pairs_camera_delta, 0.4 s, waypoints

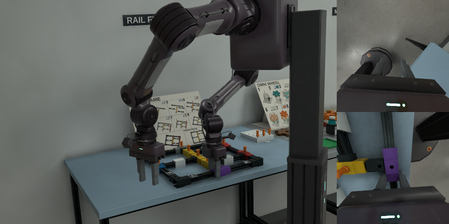R 192 252 1555, 6 98 21, 46 16 -87, 30. L -61 211 1181, 6 98 21, -78 -9 62, 44. Base. Camera 602, -6 -98 -21

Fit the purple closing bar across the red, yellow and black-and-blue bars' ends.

R: position x=+4 y=+2 z=+4 rotation rx=+0.3 ry=+0.1 rz=-0.2 grip=-1 | L: position x=+0 y=+0 z=+0 rotation rx=-0.1 ry=+0.0 rz=+0.1 | base forward=+0 left=+0 turn_left=+0.0
